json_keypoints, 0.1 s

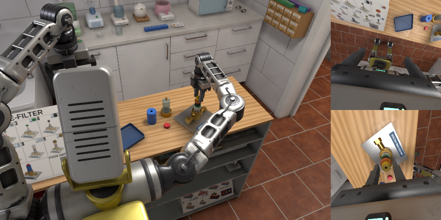R 475 -509 153, 0 0 -100, -100 -8 0, 36. L 341 13 464, 0 0 -100, 0 -100 0, 110. Base. Camera -332 -29 931, 68 -26 -68, -35 -94 1
{"right": {"points": [474.6, -509.1, 273.2, 502.4, -506.9, 153.2, 446.6, -511.1, 153.2]}, "left": {"points": [341.0, 12.6, 583.8, 341.1, -52.5, 463.8, 341.1, 77.5, 463.8]}, "base": [0.0, 0.0, 0.000]}

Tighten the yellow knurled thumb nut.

{"right": {"points": [474.7, -508.9, 273.4, 498.0, -493.6, 153.3, 451.2, -524.3, 153.4]}, "left": {"points": [340.9, 12.7, 583.8, 341.1, -52.4, 463.8, 341.0, 77.6, 463.8]}, "base": [-0.1, 0.0, 0.000]}
